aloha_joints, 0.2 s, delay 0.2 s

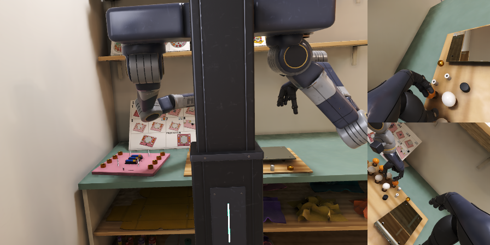R joints 88 44 -62 123 59 -86 -5, 418 -311 255, 14 3 -99, 96 26 14, 96, tips 15 -12 123, 21 106 124, 4 106 125, -13 107 122, -28 104 102. L joints 6 58 -71 61 52 -54 4, 575 -70 91, -4 2 -100, -70 72 4, 31, tips 15 -24 125, 24 -69 125, 7 -69 125, -10 -40 66, -21 -39 60. Torso joints 621. Base. Camera -778 53 460, 98 6 -20, 5 -100 -6
[0.110, 1.015, -1.242, 1.058, 0.902, -0.943, 0.074, 0.32, 0.015, -0.024, 0.125, 0.024, -0.069, 0.125, 0.007, -0.069, 0.125, -0.010, -0.040, 0.066, -0.021, -0.039, 0.060, 1.531, 0.763, -1.085, 2.141, 1.025, -1.507, -0.083, 1.00, 0.015, -0.012, 0.123, 0.021, 0.106, 0.124, 0.004, 0.106, 0.125, -0.013, 0.107, 0.122, -0.028, 0.104, 0.102, 0.621, 0.000, 0.000, 0.000]

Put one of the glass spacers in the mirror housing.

[-0.140, 1.072, -1.206, 0.807, 0.971, -0.818, -0.003, 0.32, 0.015, -0.024, 0.125, 0.024, -0.069, 0.125, 0.006, -0.069, 0.125, -0.010, -0.040, 0.065, -0.021, -0.039, 0.060, 1.530, 0.763, -1.084, 2.142, 1.025, -1.508, -0.081, 1.00, 0.015, -0.012, 0.123, 0.021, 0.106, 0.124, 0.004, 0.106, 0.125, -0.013, 0.107, 0.122, -0.028, 0.104, 0.102, 0.621, 0.000, 0.000, 0.000]
